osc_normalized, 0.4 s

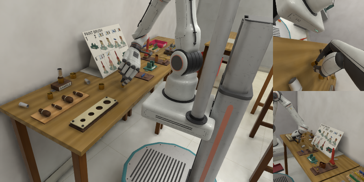R 382 4 50, 35 35 -87, -61 79 7, 6, tips 22 47 176, 23 85 178, 9 62 96, -14 58 86, -30 57 77. Base. Camera -88 844 535, 36 -79 -49, -89 -45 8

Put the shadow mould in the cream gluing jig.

[-0.003, 0.383, 0.101, -0.087, 0.395, -0.205, 1.00, 0.006, 0.028, -0.012, 0.005, -0.021, -0.008, 0.001, 0.007, -0.021, -0.003, 0.006, -0.026, -0.005, 0.010, -0.021, 0.000, 0.000, 0.000]
